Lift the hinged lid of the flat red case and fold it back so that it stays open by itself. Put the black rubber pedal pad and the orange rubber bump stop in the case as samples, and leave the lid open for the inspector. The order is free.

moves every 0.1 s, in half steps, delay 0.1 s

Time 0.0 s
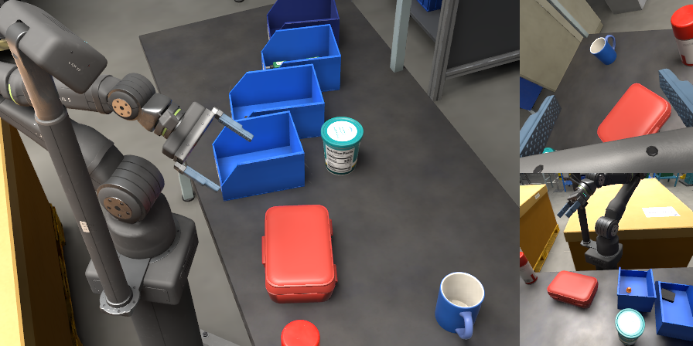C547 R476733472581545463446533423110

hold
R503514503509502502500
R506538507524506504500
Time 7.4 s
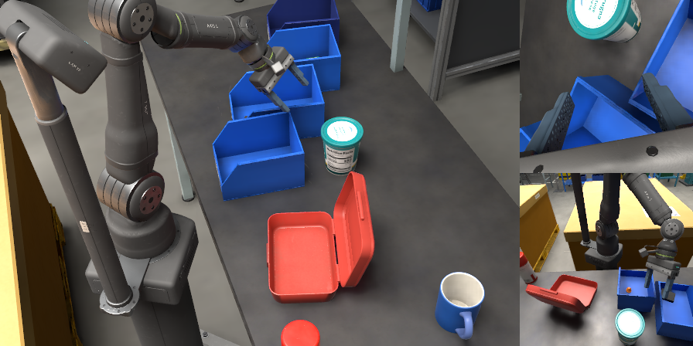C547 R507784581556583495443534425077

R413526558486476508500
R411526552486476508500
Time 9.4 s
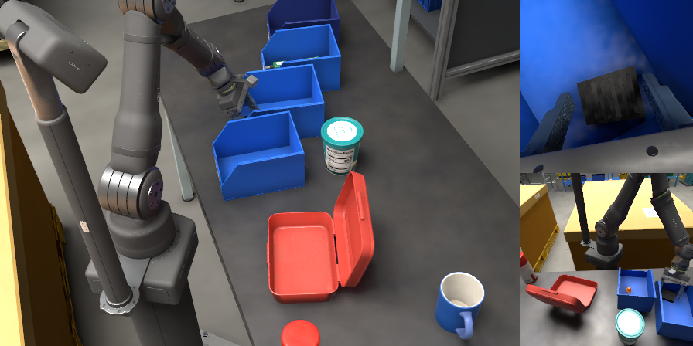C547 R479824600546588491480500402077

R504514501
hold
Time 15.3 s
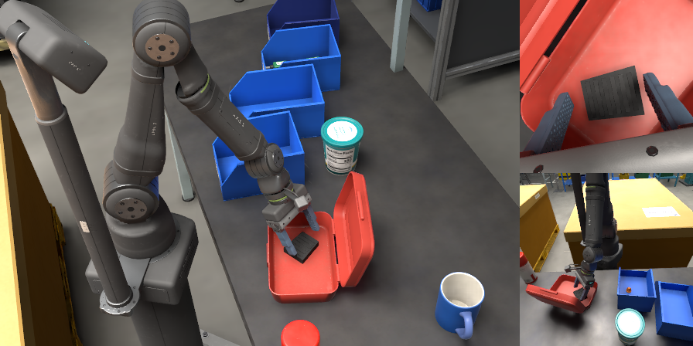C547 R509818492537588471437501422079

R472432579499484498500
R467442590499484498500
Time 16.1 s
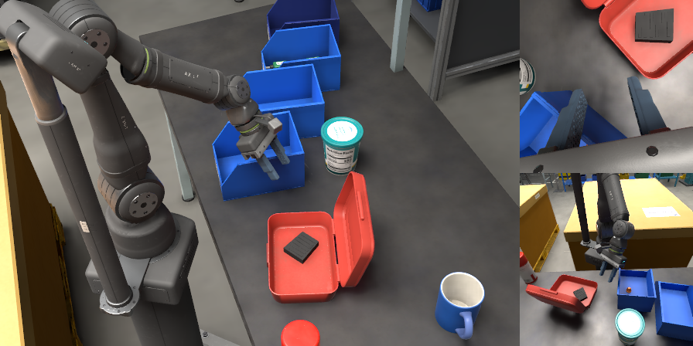C547 R496793528545586478456500410047

R445486592499484498500
R436514583500486500500
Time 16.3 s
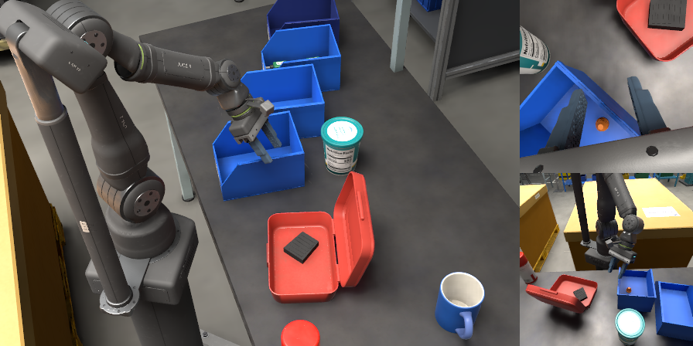C547 R491789537547586480461500408047

R432542569502486499500
R453572547499486498500
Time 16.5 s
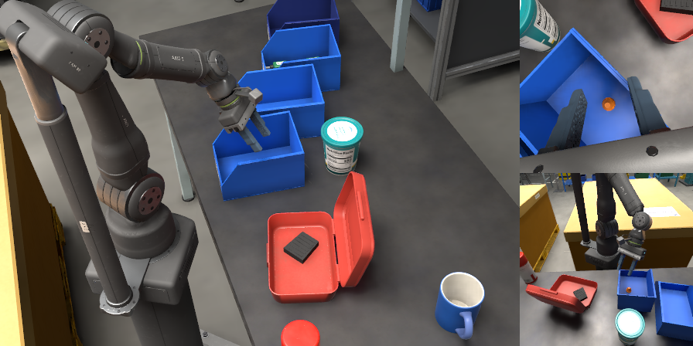C547 R484790546548586482466500406047

R475590528499486498500
R498590513500486500500
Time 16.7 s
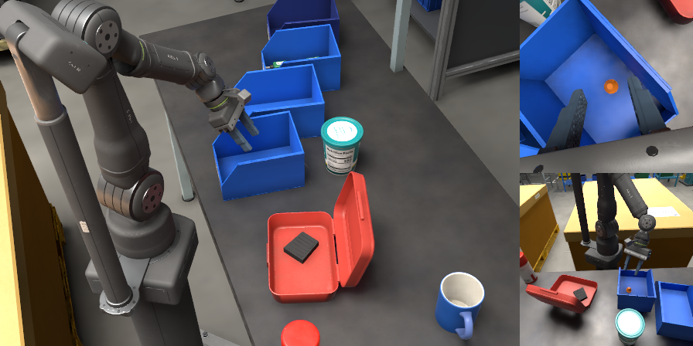C547 R479796551550585485471500404047

R509580504502488499500
R515564500500490500500
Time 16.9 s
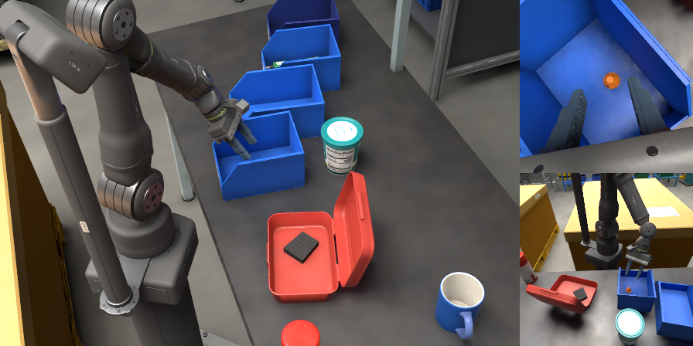C547 R478806553551585487476500403047

R512548499500494500500
R506526500
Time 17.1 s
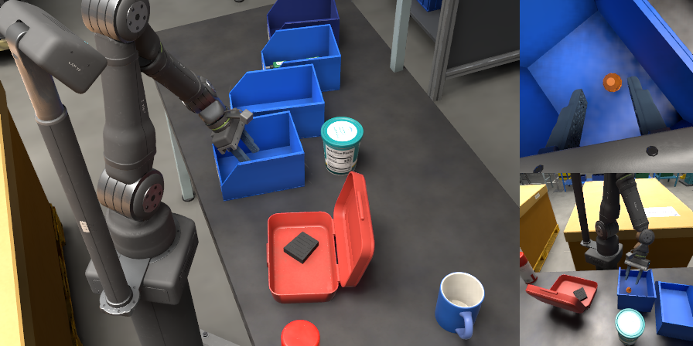C547 R480813553552585489479500402047

hold
R500500500500498500500
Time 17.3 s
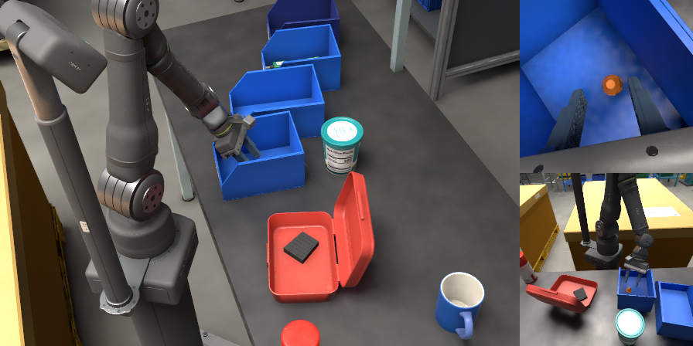C547 R480816553552585489480500402047

hold
hold
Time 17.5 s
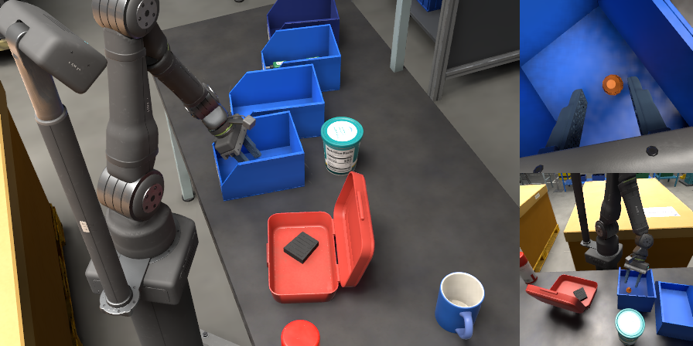C547 R480816553552585490481500402047

R505516495
R508534491
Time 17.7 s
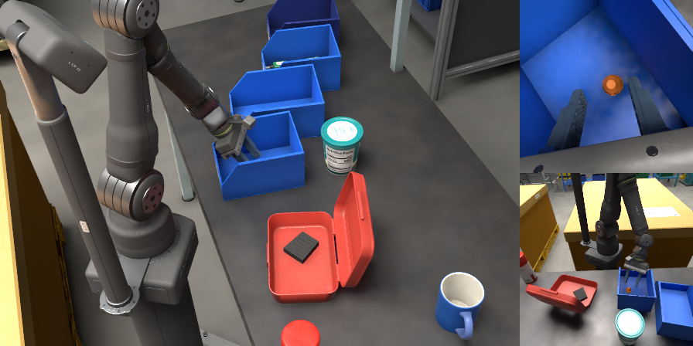C547 R480816553552585490481500402047

R510542493
R509538495
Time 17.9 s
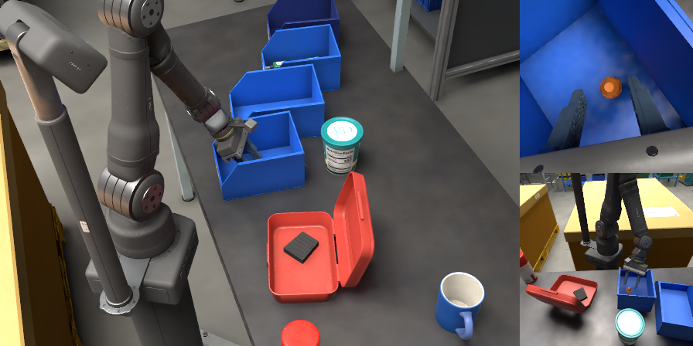C547 R481820552552585490481500402047

R508530498
R506522498500500500464
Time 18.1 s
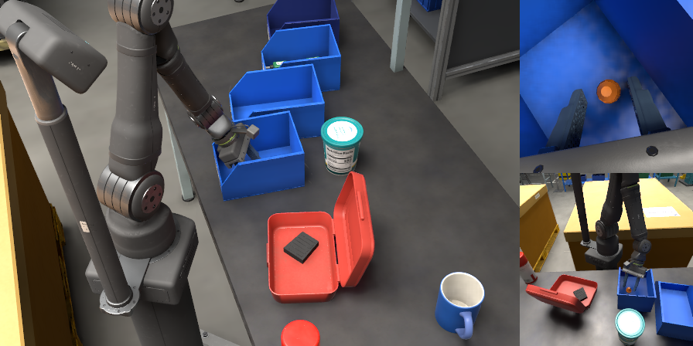C547 R482824552552585490481500402047

R504512499
hold
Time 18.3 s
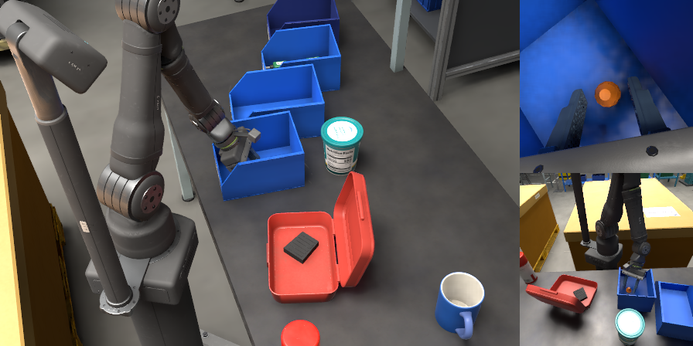C547 R483826551552585490481500402047

hold
R500500500
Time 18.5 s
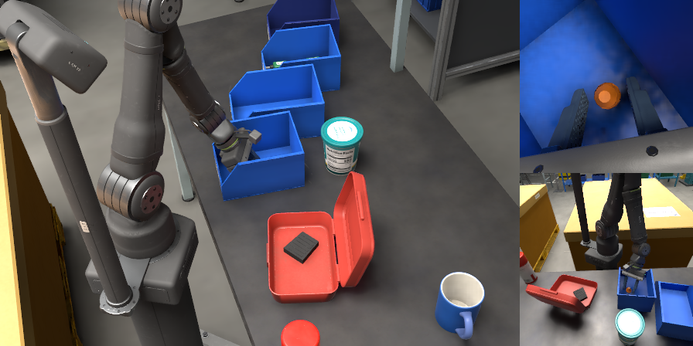C547 R483827551552585490481500402033

hold
hold
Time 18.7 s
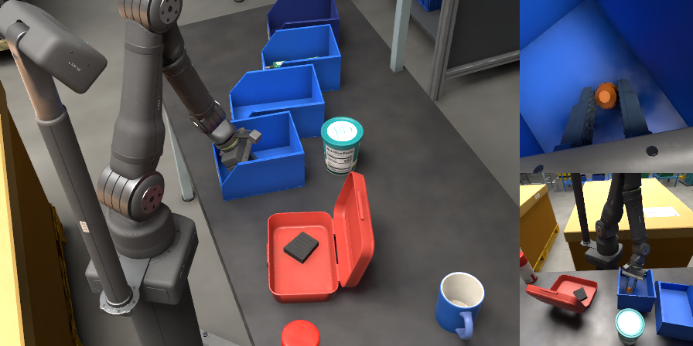C547 R483827551552585490481500402026

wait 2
R500476500500504500500
R499450498500508500500
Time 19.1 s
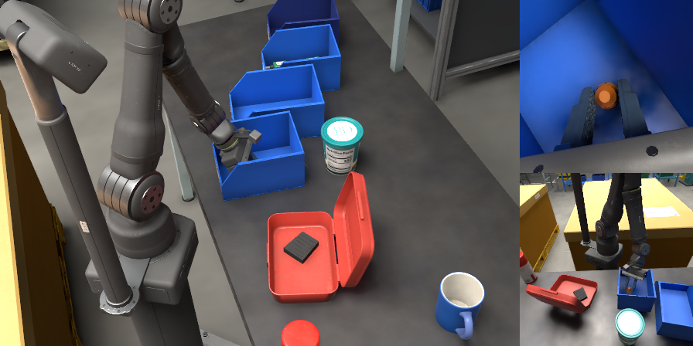C547 R483827551552585490481500402026

R499424498502510499500
R499408498500510500500
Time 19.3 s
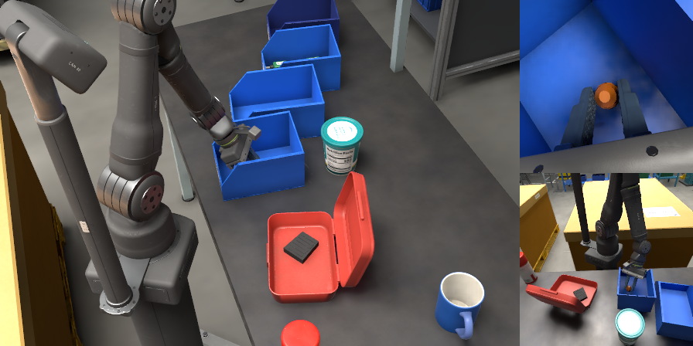C547 R483822551551585488478500402026

R499396498500512500500
R501392496500514500500
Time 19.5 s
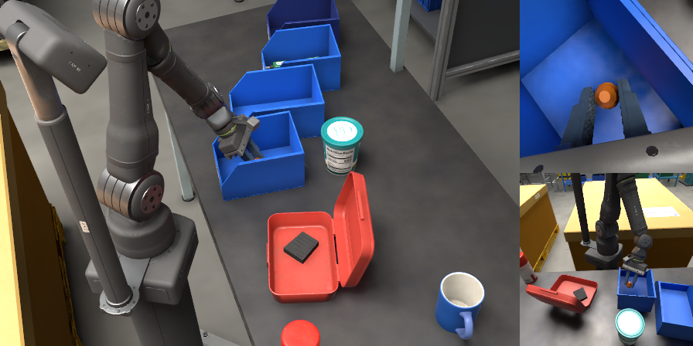C547 R483813551551585487475500403026

R504394484500514500500
R510406468498514501500
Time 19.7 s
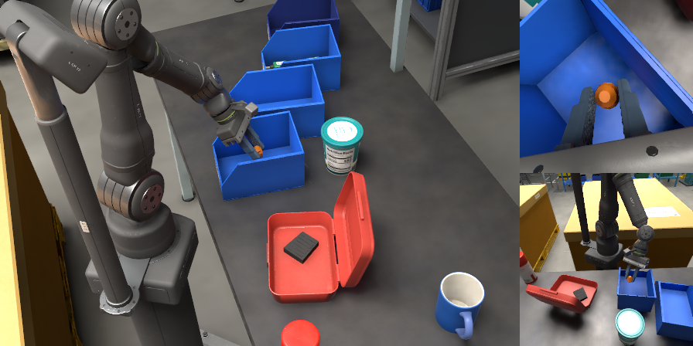C547 R483802551550585485470501404026

R518442439498514499500
R527482411499514498500
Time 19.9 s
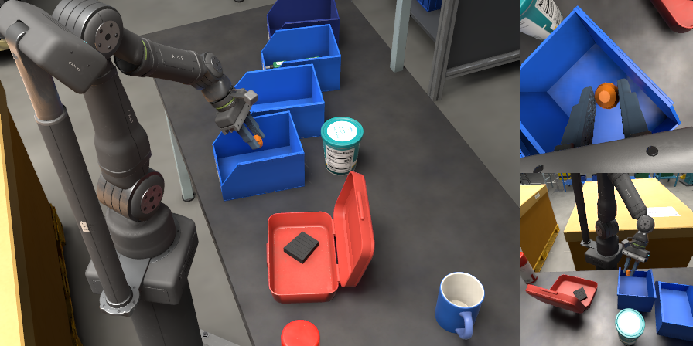C547 R484791548549585482466500406026

R531510396499514498500
R531526396500514500500
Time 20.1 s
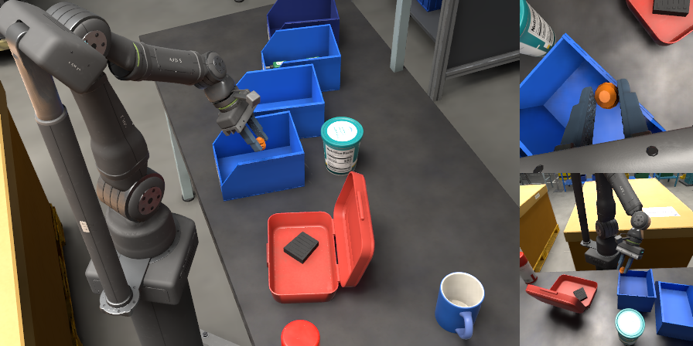C547 R486789539549585480461500408026

R530532394498516501500
R529532398498514499500
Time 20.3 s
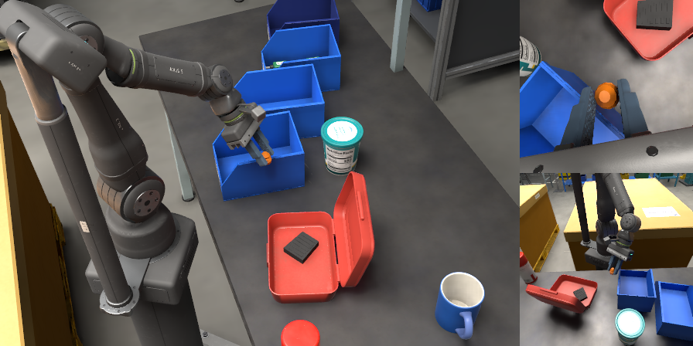C547 R490791528547585478457501410026

R531534396498514499500
R529534396499514498500
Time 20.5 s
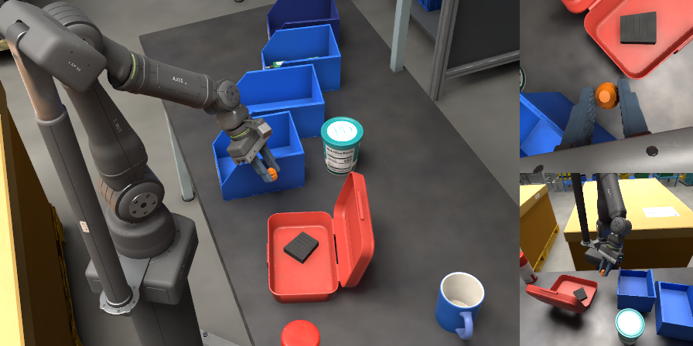C547 R493794517546585475452500412026

R531532398499514498500
R529532396500514500500
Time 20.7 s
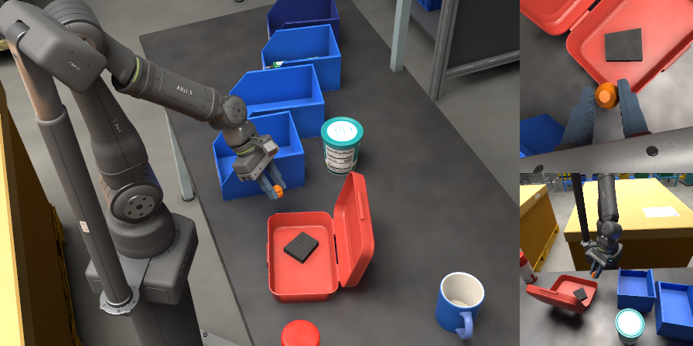C547 R496798507545585473448500415026

R529534398498514501500
R528534401498514501500
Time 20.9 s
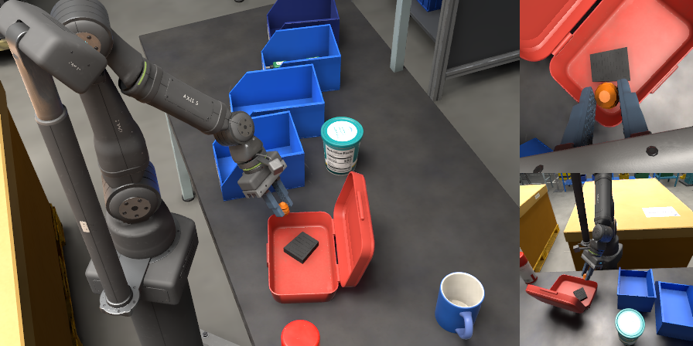C547 R499801496544585471444501417026

R525536414498512501500
R523536427499510498500
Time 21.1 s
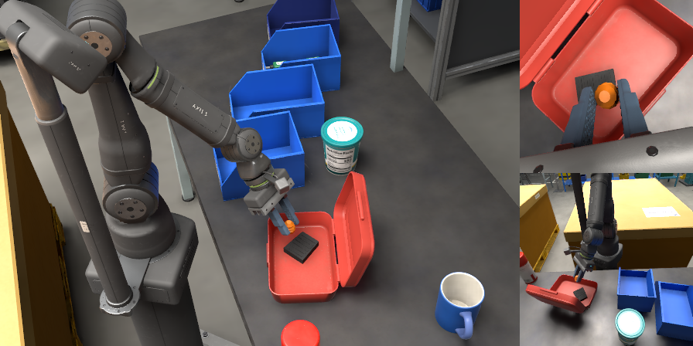C547 R502804486542585468439500420026

R519536443499508498500
R513530459500506500500
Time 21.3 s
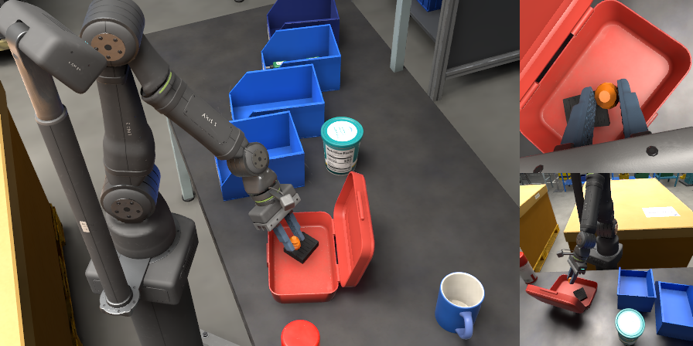C547 R505808478541585467436500423026

R508520477
hold
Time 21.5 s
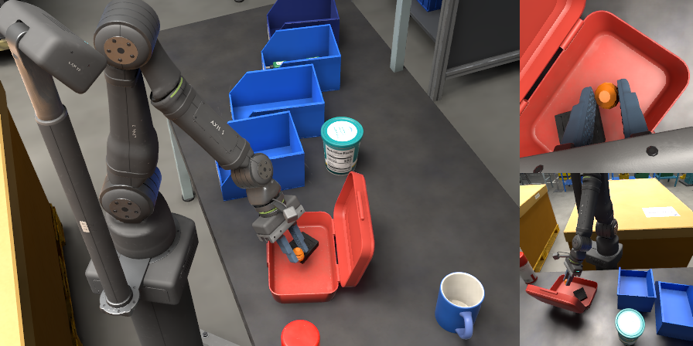C547 R506811473540585466435500424026

hold
hold
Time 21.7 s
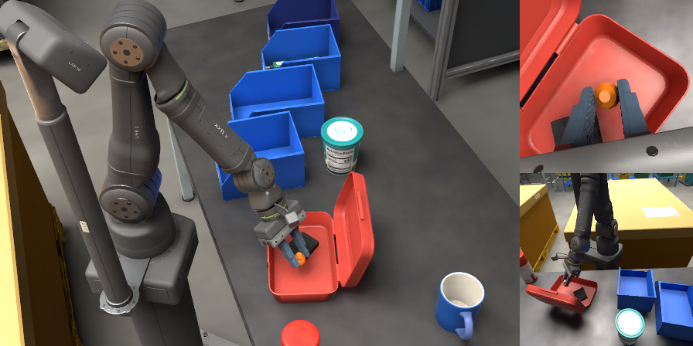C547 R506812472540585465434500425026

R506522498
R509544495
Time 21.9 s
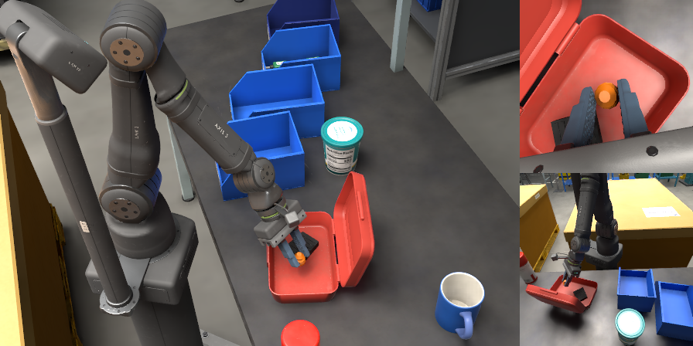C547 R506812472540585465434500425026

R509558493
R507554494
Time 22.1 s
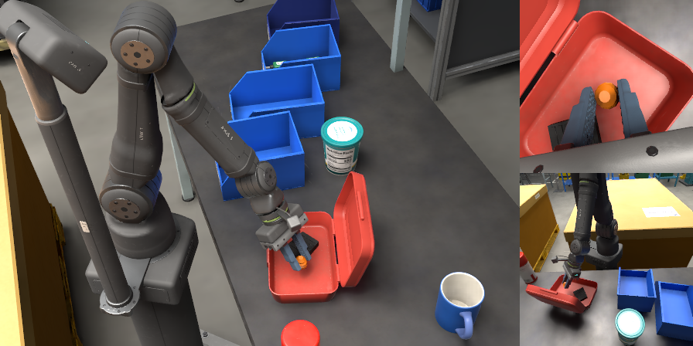C547 R507817471540585465434500425026

R507544494
R505530496500500500517
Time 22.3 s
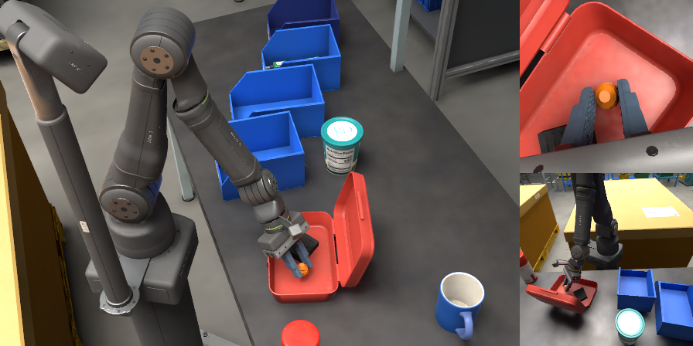C547 R508822471540585465434500424026

R502516499
R500508500
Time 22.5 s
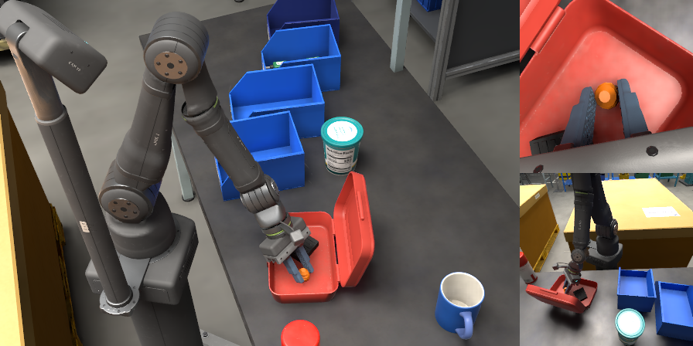C547 R509826470540585466434500425026

hold
hold
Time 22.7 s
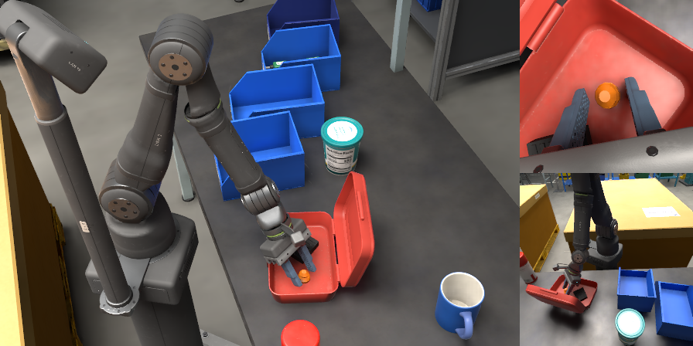C547 R509827470540585465434500424043

hold
hold
hold
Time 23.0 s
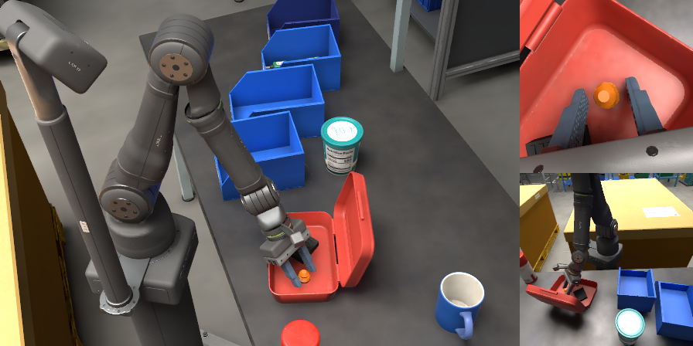C547 R509827470540585465434500425043

R499480502498502494500
R493456504499502488500
R483432507497500482500
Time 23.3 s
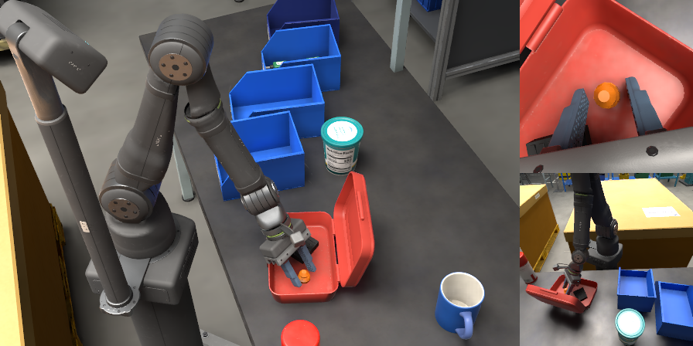C547 R509826470541584465434501425043

R474420505496500480500
R459414503497502476500
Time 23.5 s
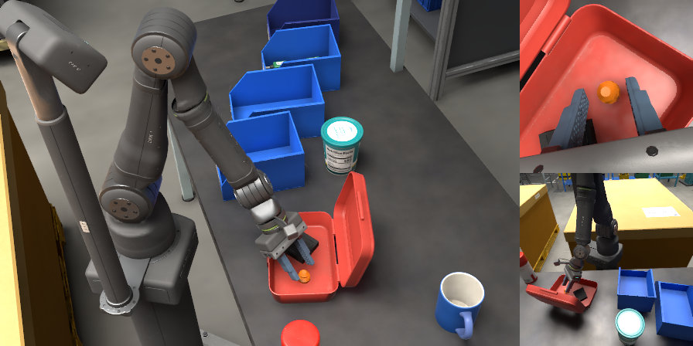C547 R507819471546581464434504425043

R446418501497502476500
R444428499496500478500
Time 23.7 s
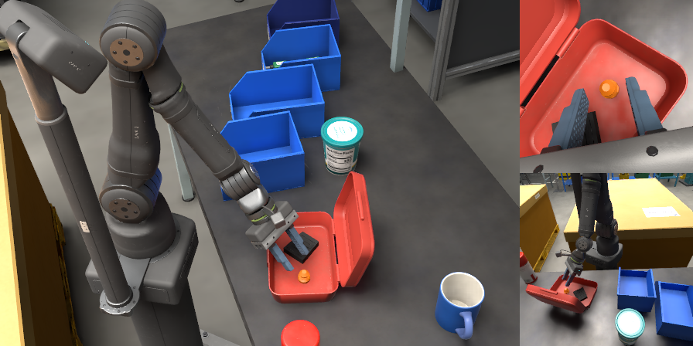C547 R503810471552577463434509425043

R452438499496500480500
R462448498498502484500
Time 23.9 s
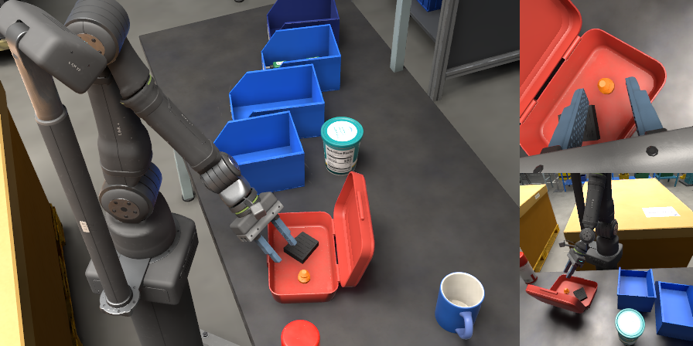C547 R497802471558572462435513425043

R471456500499502488500
R484476501500500492500
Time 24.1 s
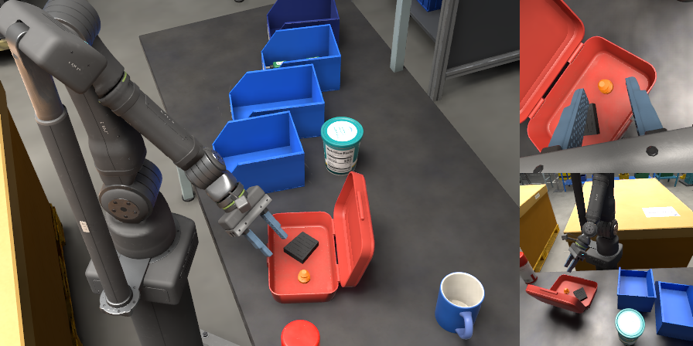C547 R493796471563568461436517425043

hold
R500500500
